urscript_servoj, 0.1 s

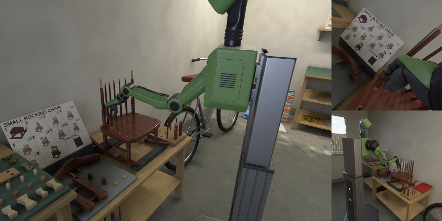R joints 37 1 67 -63 1, 697 -165 254, 6 0 -100, 100 -2 6, 3, tips 14 37 124, 24 56 125, 6 54 125, -10 43 57. Torso joints 764. Base. Camera 17 917 838, 27 -88 -39, -95 -31 3
servoj([0.6451, 0.0152, 1.1701, -1.1063, 0.0142])
rq_move(247)
set_thumb([0.014, 0.037, 0.124])
set_index([0.024, 0.056, 0.125])
set_middle([0.006, 0.054, 0.125])
set_ring([-0.010, 0.043, 0.057])
set_torso([0.764])
set_base([0.000, 0.000, 0.0000])

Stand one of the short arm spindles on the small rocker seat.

servoj([0.6423, 0.0156, 1.1555, -1.0886, 0.0144])
rq_move(254)
set_thumb([0.016, 0.043, 0.122])
set_index([0.023, 0.052, 0.124])
set_middle([0.006, 0.052, 0.124])
